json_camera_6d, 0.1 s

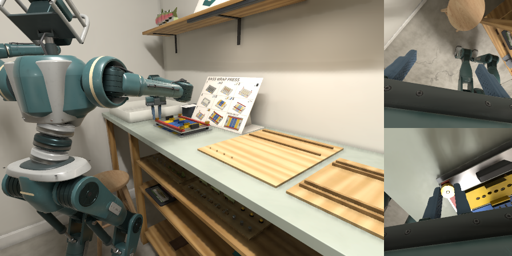R -204 -63 1235, 3 96 27, 93 -12 34, 23. L -758 -233 1230, 3 96 28, 96 5 -29, 110. Base. Camera 327, -3 -96 -28
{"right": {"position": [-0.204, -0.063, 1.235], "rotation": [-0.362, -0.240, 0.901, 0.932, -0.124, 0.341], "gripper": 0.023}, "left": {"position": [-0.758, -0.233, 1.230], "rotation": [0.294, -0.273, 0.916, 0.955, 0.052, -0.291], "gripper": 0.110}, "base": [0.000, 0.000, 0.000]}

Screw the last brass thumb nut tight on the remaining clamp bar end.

{"right": {"position": [-0.203, -0.063, 1.235], "rotation": [-0.030, -0.268, 0.963, 0.999, -0.034, 0.022], "gripper": 0.012}, "left": {"position": [-0.758, -0.232, 1.230], "rotation": [0.294, -0.273, 0.916, 0.955, 0.052, -0.291], "gripper": 0.110}, "base": [0.000, 0.000, 0.000]}
